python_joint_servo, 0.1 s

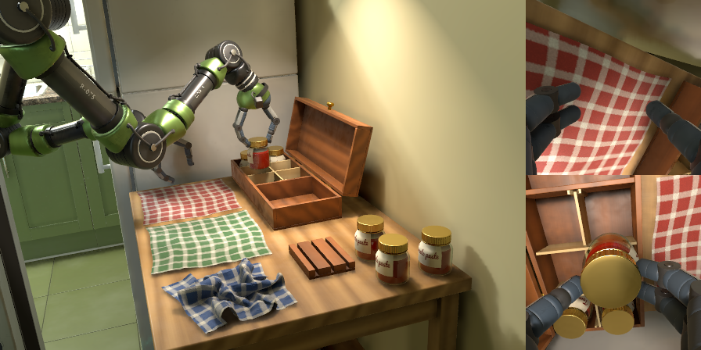R joints -38 32 90 -23 -88 -150, 580 111 151, 0 -1 -100, -100 -2 1, 43, tips 0 -33 144, 12 28 147, -12 26 146. L joints -23 -36 139 -46 -56 -128, 371 214 66, 39 13 -91, 86 31 41, 59, tips 0 39 145, 12 -37 147, -12 -37 147. Torso joints 586. Base. Camera 267 -1223 522, 22 92 -33, 96 -26 -7
right.servo_j([-0.658, 0.556, 1.565, -0.398, -1.538, -2.615])
right.gripper.move(0.043)
right.move_thumb(0.000, -0.033, 0.144)
right.move_index(0.012, 0.028, 0.147)
right.move_middle(-0.012, 0.026, 0.146)
left.servo_j([-0.393, -0.621, 2.419, -0.810, -0.983, -2.236])
left.gripper.move(0.059)
left.move_thumb(0.000, 0.039, 0.145)
left.move_index(0.012, -0.037, 0.147)
left.move_middle(-0.012, -0.037, 0.147)
torso.move(0.586)
base.move(0.000, 0.000, 0.000)

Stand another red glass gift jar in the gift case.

right.servo_j([-0.690, 0.580, 1.503, -0.409, -1.501, -2.580])
right.gripper.move(0.028)
right.move_thumb(0.000, -0.004, 0.134)
right.move_index(0.012, 0.002, 0.138)
right.move_middle(-0.012, 0.000, 0.137)
left.servo_j([-0.394, -0.622, 2.419, -0.810, -0.984, -2.235])
left.move_index(0.012, -0.038, 0.147)
left.move_middle(-0.012, -0.038, 0.147)
